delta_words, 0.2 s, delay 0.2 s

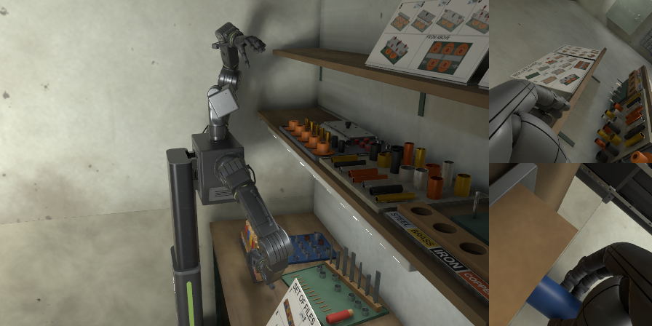R 44 929 1540, 32 11 94, -95 2 32, 25, tips 13 21 105, 20 58 105, 6 58 105, -8 35 47, -18 35 43. L 28 115 1534, 42 80 -44, -37 59 72, 81, tips 13 10 103, 18 -89 104, 3 -90 105, -11 -90 102, -24 -88 86. Base. Camera 1816, -1 32 95, 100 2 0

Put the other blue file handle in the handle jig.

R left 1 down 4 near 1 tipaway 0 close 15t500509497i500496499m499496498r500500500l500500500 L right 0 B500500500
